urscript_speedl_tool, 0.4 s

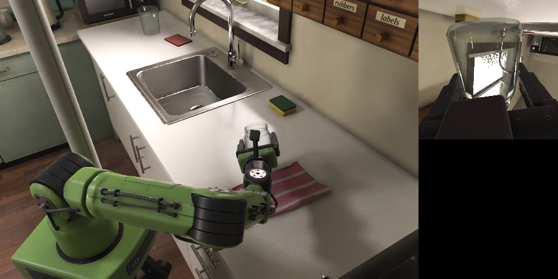R 94 624 770, 12 19 97, -96 27 7, 83. Camera 755, -5 62 79, 100 7 0

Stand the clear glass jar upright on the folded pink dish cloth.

speedl(in_tool([0.073, -0.088, -0.116, 0.17, -0.42, 0.29]), a=5)
rq_move(55)
